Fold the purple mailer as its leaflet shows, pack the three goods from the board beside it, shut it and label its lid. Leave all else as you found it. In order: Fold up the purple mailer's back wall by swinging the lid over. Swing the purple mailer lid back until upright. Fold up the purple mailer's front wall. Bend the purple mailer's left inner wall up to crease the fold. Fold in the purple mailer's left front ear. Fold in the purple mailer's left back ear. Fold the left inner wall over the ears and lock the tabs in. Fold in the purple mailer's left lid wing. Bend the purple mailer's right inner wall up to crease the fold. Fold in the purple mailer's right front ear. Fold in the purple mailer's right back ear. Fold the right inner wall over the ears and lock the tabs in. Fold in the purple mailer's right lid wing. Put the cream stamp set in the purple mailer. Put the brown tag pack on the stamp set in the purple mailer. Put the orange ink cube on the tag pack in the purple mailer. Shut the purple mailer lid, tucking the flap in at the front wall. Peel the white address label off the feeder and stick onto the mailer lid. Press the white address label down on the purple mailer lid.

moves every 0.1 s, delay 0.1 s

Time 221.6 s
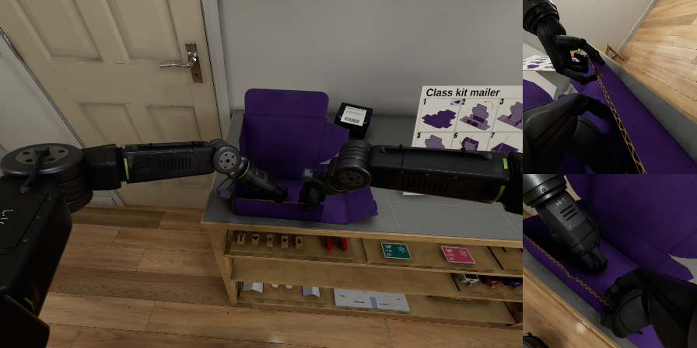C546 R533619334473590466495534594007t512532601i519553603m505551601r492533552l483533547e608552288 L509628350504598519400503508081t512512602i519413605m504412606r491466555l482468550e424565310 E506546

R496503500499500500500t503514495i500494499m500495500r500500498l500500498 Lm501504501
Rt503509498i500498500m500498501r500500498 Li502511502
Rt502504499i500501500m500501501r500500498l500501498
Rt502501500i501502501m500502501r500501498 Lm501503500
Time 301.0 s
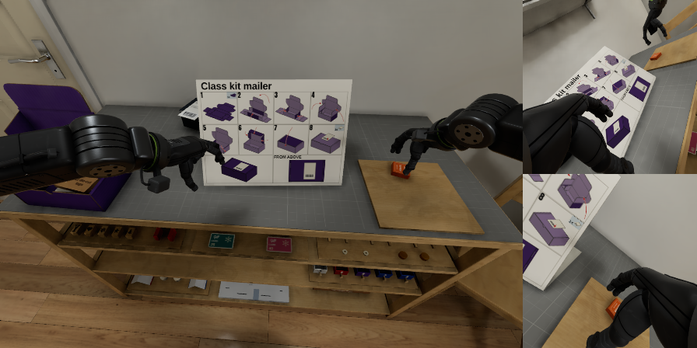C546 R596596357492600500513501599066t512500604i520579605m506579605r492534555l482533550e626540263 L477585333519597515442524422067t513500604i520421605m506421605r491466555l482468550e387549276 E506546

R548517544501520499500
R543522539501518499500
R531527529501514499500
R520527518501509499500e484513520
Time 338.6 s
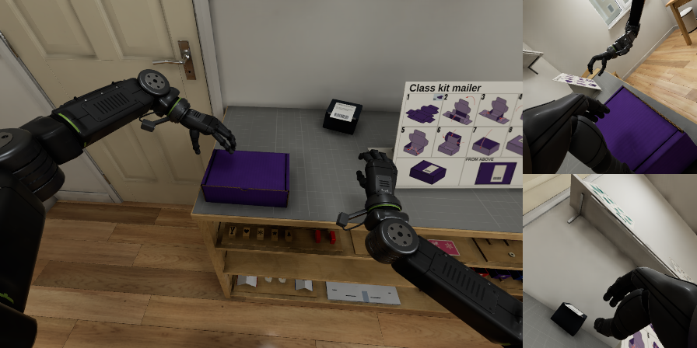C546 R567596349508548587514413547026t513520605i518559606m503559606r489559602l476561592e616600246 L474598366521598496404521517081t513510603i518411604m503410605r490410602l477413586e416556305 E506546

R501496501504513503500
hold
hold
hold
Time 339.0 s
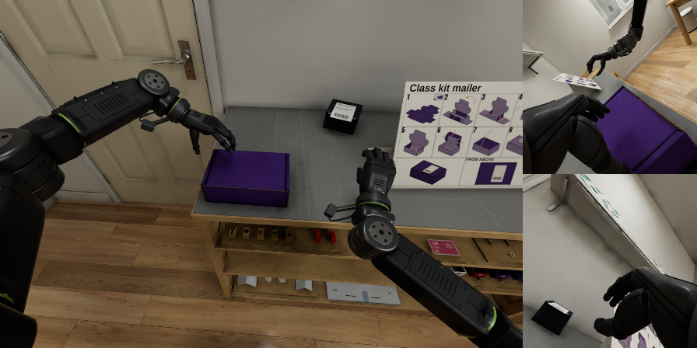C546 R568595350519545587524412541026t513520605i518559606m503559606r489559602l476561592e609606249 L474598366521598496404521517081t513510603i518411604m503410605r490410602l477413586e416556305 E506546

hold
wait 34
B501501501
B509505506
B522511513
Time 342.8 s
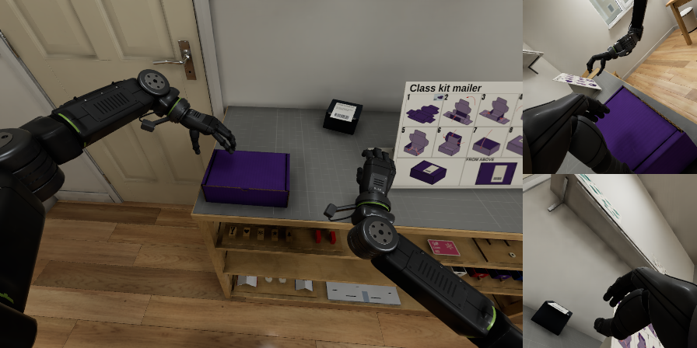C546 R568595350519545587524412541026t513520605i518559606m503559606r489559602l476561592e609606249 L474598366521598497404521517081t513510603i518411604m503410605r490410602l477413586e416556306 E506546

B533517520
B537520523
B532518521
B521511514
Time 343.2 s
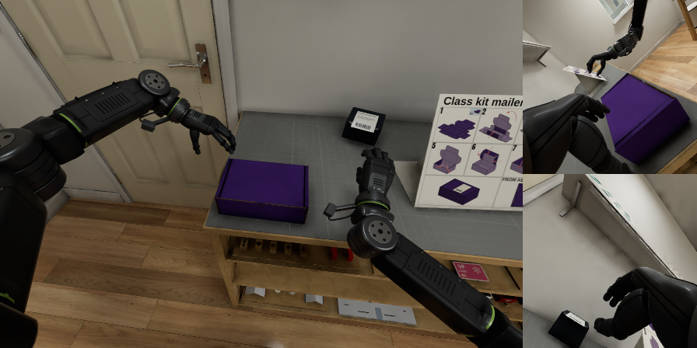C546 R568595350519546587524412541026t513520605i518559606m503559606r489559602l476561592e610606246 L474599366521598496404521516081t513510603i518411604m503410605r490410602l477413586e418556303 E506546

hold
hold
hold
hold
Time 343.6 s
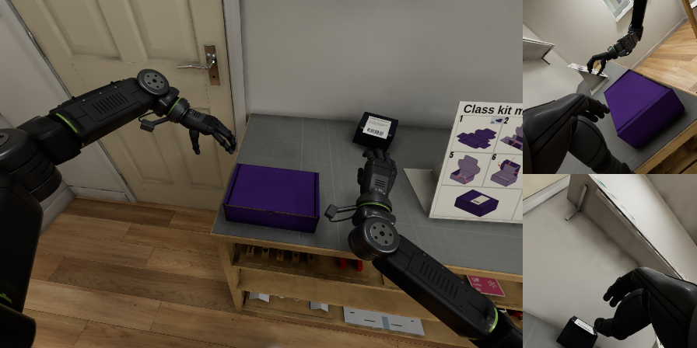C546 R568594350519545587524412540026t513520605i518559606m503559606r489559602l476561592e609606250 L474597365521598497404521517081t513510603i518411604m503410605r490410602l477413586e415556305 E506546

hold
hold
R500499499
hold
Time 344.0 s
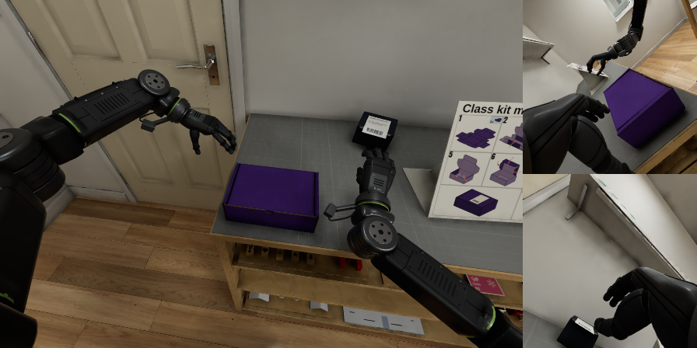C546 R568595350519545587524412541026t513520605i518559606m503559606r489559602l476561592e609606249 L474598366521598496404521517081t513510603i518411604m503410605r490410602l477413586e417556305 E506546

hold
hold
hold
hold
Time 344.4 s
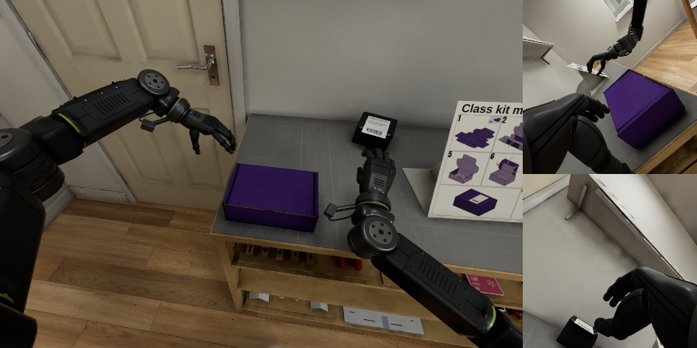C546 R568595350519545587524412541026t513520605i518559606m503559606r489559602l476561592e609606250 L474598366521598496404521517081t513510603i518411604m503410605r490410602l477413586e416556305 E506546

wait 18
R501500501
R508502512
R516504526
R526507542
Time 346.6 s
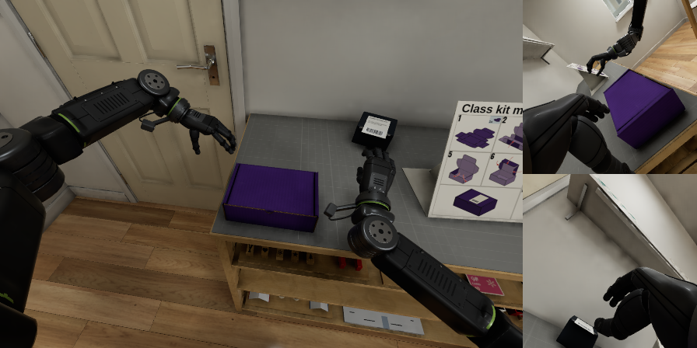C546 R569595351519545587523412541026t513520605i518559606m503559606r489559602l476561592e609606250 L474598366521598496404521517081t513510603i518411604m503410605r490410602l477413586e416556305 E506546

R531509552500499500500
R535512558
R536513559
R533516554500499500500
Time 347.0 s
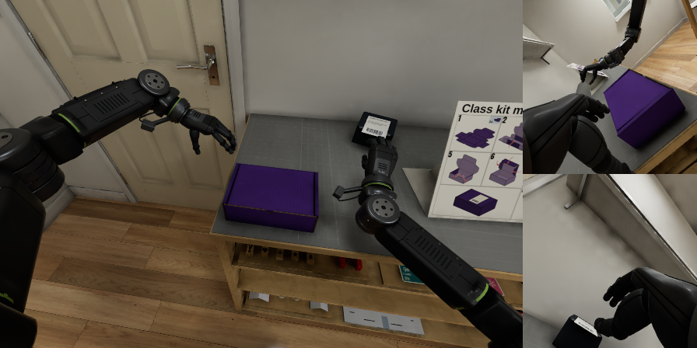C546 R578598368519545587523412541026t513520605i518559606m503559606r489559602l476561592e607604257 L474598366521598496404521517081t513510603i518411604m503410605r490410602l477413586e416556305 E506546

R529518547
R523522538
R519524532
R517524529
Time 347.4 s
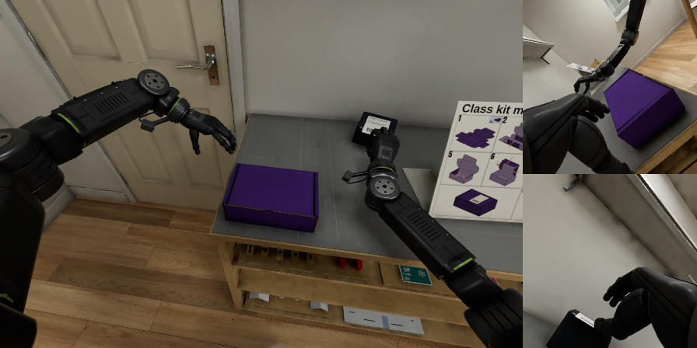C546 R589604385518545587523412541026t513520605i518559606m503559606r489559602l476561592e602603266 L474598366521598496404521517081t513510603i518411604m503410605r490410602l477413586e416556305 E506546

R516521527
R511513519
hold
hold
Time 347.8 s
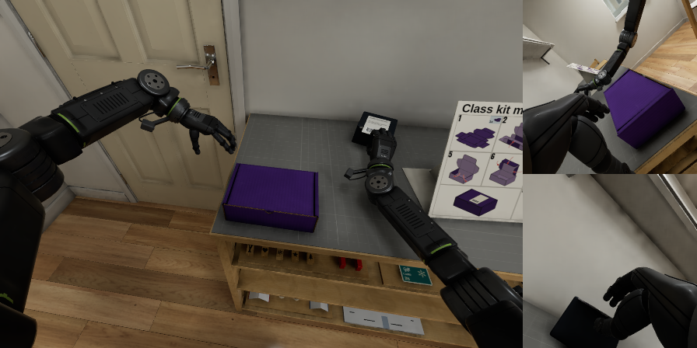C546 R594612395518545587523412541026t513520605i518559606m503559606r489559602l476561592e596601273 L474598366521598496404521517081t513510603i518411604m503410605r490410602l477413586e416556305 E506546

hold
R500499499
hold
hold
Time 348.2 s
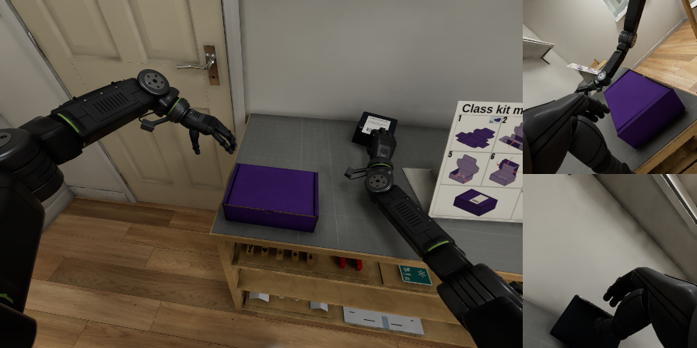C546 R594612395518545587523412541026t513520605i518559606m503559606r489559602l476561592e595601274 L474598366521598496404521517081t513510603i518411604m503410605r490410602l477413586e416556305 E506546

hold
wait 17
R501499499
R503499505500501500500
R506499511500502500500
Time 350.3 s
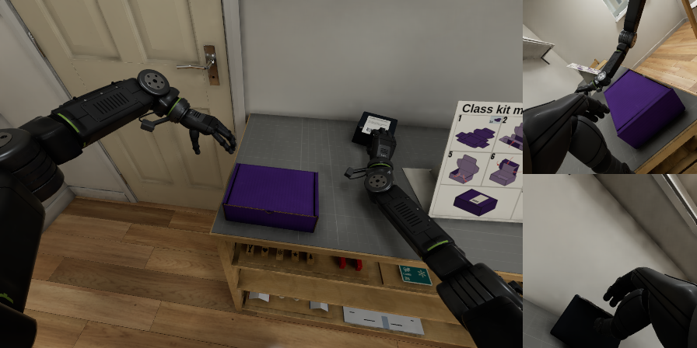C546 R595612396518545587523412541026t513520605i518559606m503559606r489559602l476561592e595601274 L474598366521598496404521517081t513510603i518411604m503410605r490410602l477413586e416556305 E506546

R508499515
R509499516
R510499516500501500500
R509499514
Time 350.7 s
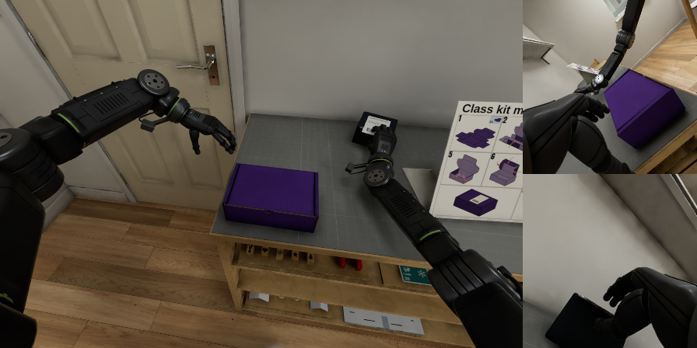C546 R597613401519545587523412541026t513520605i518559606m503559606r489559602l476561592e592598279 L474598366521598496404521517081t513510603i518411604m503410605r490410602l477413586e416556305 E506546

R506499508
R503498503
hold
hold
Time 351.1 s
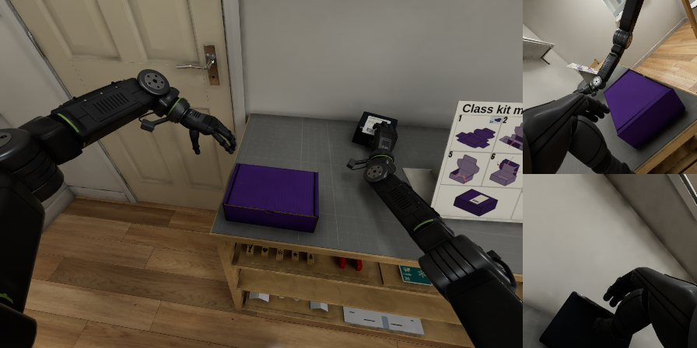C546 R599612404520545587524412540026t513520605i518559606m503559606r489559602l476561592e589594284 L474598366521598496404521517081t513510603i518411604m503410605r490410602l477413586e416556305 E506546

R500499498
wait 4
Rt500503500i500496500m500496500r500497500l500497500
Rt500505500i500494500m500494500r500495500l500495500
Rt500505500i500494500m500494500r500495500l500495500
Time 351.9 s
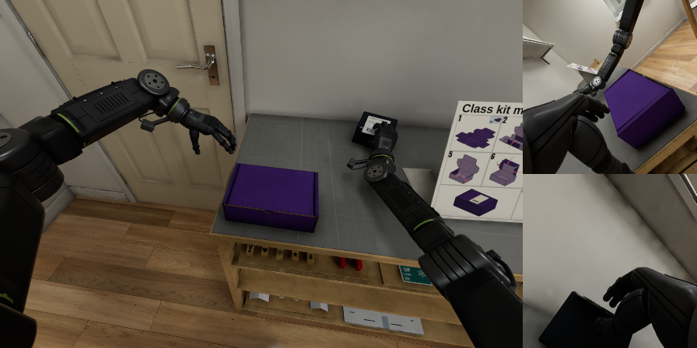C546 R600612404520545587524412541025t513521605i518558606m503558606r489559602l476560592e589594284 L474598366521598496404521517081t513510603i518411604m503410605r490410602l477413586e416556305 E506546

Rt500505500i500494500m500494500r500495500l501494500
Rt500504500i500494500m500494500r500495500l501494500
Rt500505500i500493500m500494500r500495500l500494500
Rt500505500i500493499m500493499r500495500l500494500
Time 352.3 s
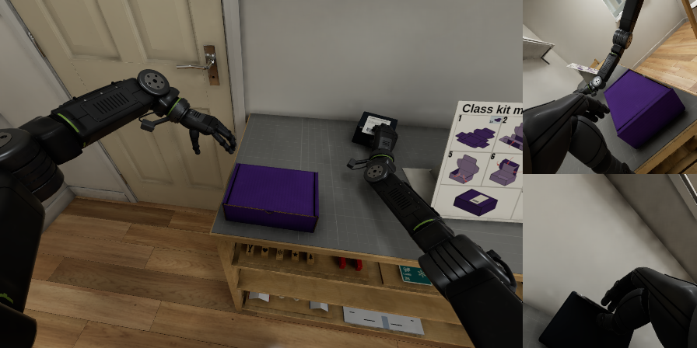C546 R600612404520545587524412541009t513527605i518549606m503549606r489551602l477552592e589594284 L474598366521598496404521517081t513510603i518411604m503410605r490410602l477413586e416556305 E506546

Rt500505500i500493499m500499499r500495500l500494500
Rt500505500i500496500r500494500l500495500
Rt499505500i499499500r500499500
R499499497t500504499i499497499m500497499r501497499l500495499
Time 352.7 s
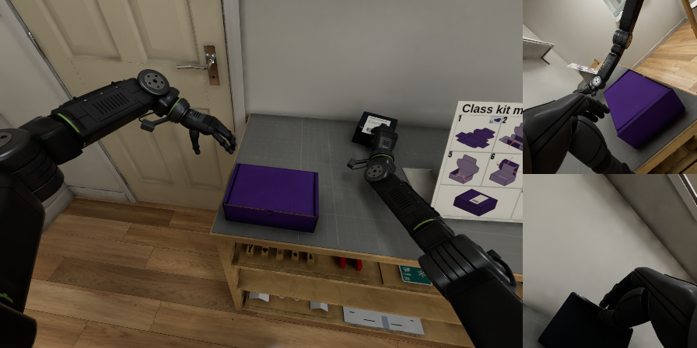C546 R600612405520545587524412540002t513531605i518545606m503548606r489547603l477545592e589594284 L474598366521598496404521517081t513510603i518411604m503410605r490410602l477413586e416556305 E506546

R495495491t501509496i499493497m500496498r501496498
R491489483t502514494i499490496m500494498r501495498l501499499
R486482474t502515494i499490496l501499500e520516474
R482475468i499490496
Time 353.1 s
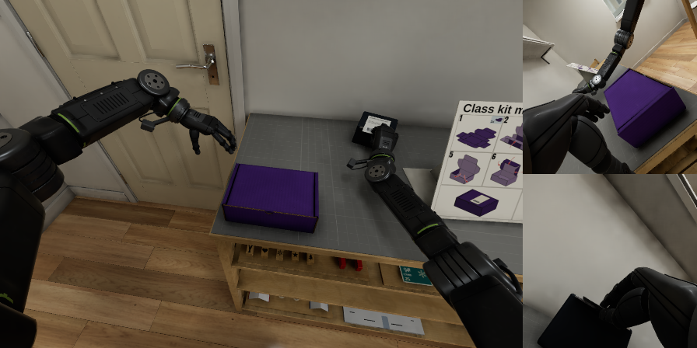C547 R598611401520546587524412541000t512534604i517544606m503546605r490546602l477543592e590596281 L474598365521598496404521517081t513510603i518411604m503410605r490410602l477413586e416556304 E506546

R481472466r500498499
R481475469i500490496
R482478471l500499500
R482478470
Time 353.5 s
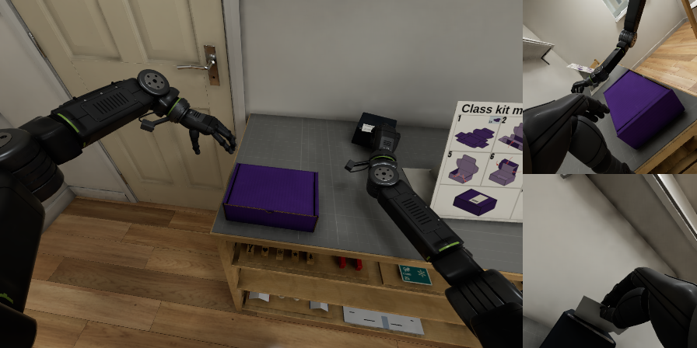C546 R592602392520545587524412541000t513536604i518543606m503545605r490543601l477541592e598601272 L474598366521598496404521517081t513510603i518411604m503410605r490410602l477413586e416556305 E506546

R484474472
R486469475
R490465482
R493466488
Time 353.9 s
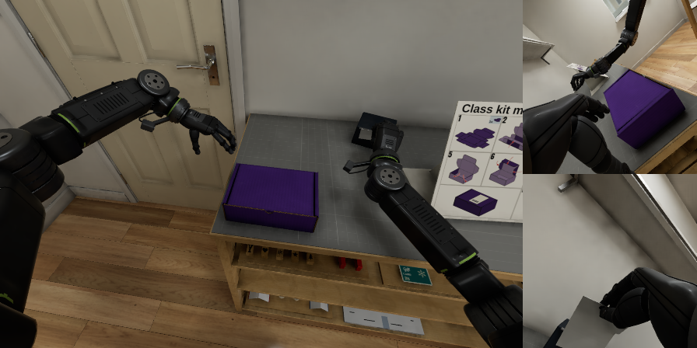C546 R587594383520545587524412541000t513536604i519543605m503545605r490543601l477541592e603602266 L474598366521598496404521517081t513510603i518411604m503410605r490410602l477413586e416556305 E506546

R496475493t502510496i498492497l500499500
Rt502507497i498493497
hold
R500498499t502508497
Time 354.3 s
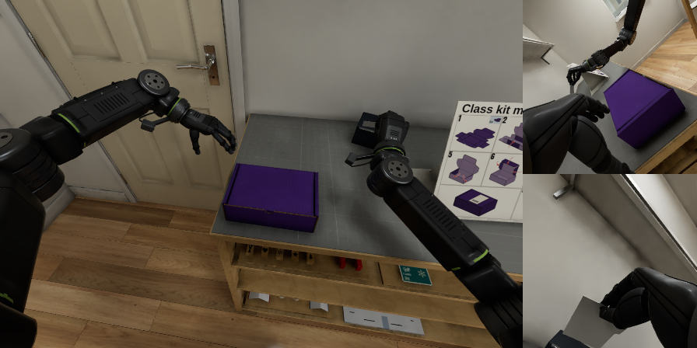C546 R585586381520546587524412541000t513535604i518543605m503545605r490543601l477540592e606599266 L474598366521598496404521517081t513510603i518411604m503410605r490410602l477413586e416556305 E506546

Rm500498499
hold
hold
hold
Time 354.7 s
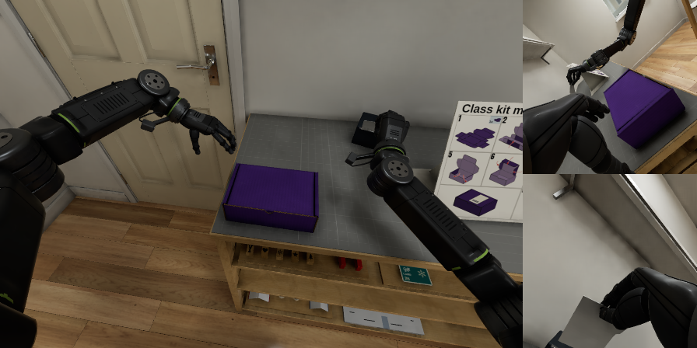C546 R585586381520545587524412541000t513535604i518543605m503545605r490543601l477540592e606599266 L474598366521598496404521517081t513510603i518411604m503410605r490410602l477413586e416556305 E506546

hold
hold
hold
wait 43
B499502499
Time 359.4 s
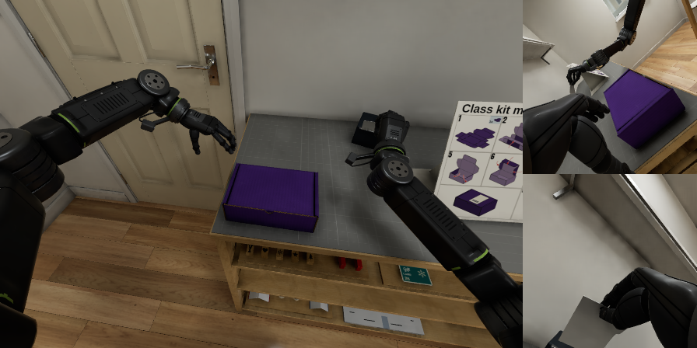C546 R585586381520545587524412541000t513535604i518543605m503545605r490543601l477540592e606599266 L474598366521598496404521517081t513510603i518411604m503410605r490410602l477413586e416556305 E506546

Rt502507498m501497499 B496512497
B491527494
B486541490
B482550488
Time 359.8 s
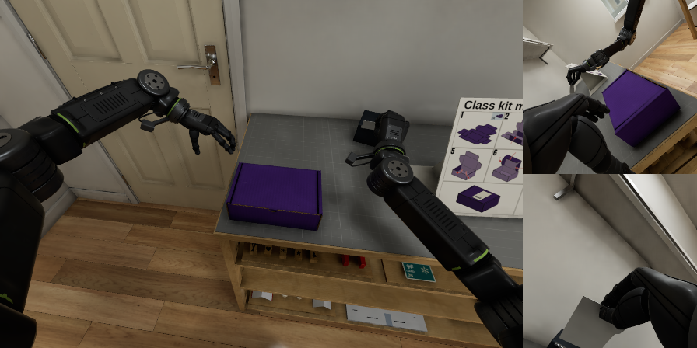C546 R584587380519546587524412541000t513534604i518543605m504545605r490543601l477540592e605599266 L473598365520598496404520517081t513510603i518411604m503410605r490410602l477413586e415556305 E506546

B481554487
B482551488
B486541490
B490527493
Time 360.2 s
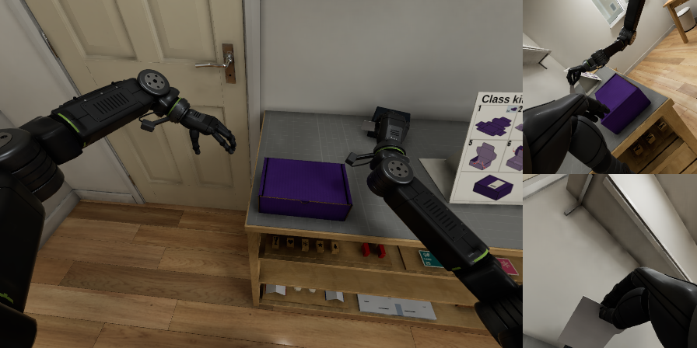C546 R586586381520545587523412541000t513534604i518543605m504545605r490543601l477540592e609599268 L474598366521598497404521517081t513510603i518411604m503410605r490410602l477413586e419556306 E506546

B496512497
hold
hold
hold
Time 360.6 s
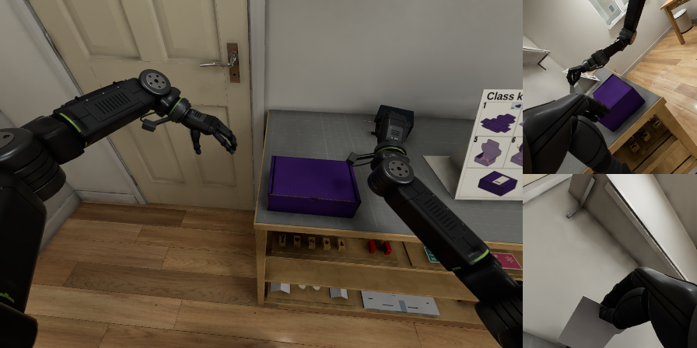C546 R586586381520545587524412541000t513534604i518543605m504545605r490543601l477540592e606599266 L475598366521598496404521517081t513510603i518411604m503410605r490410602l477413586e417556306 E506546

hold
hold
hold
hold
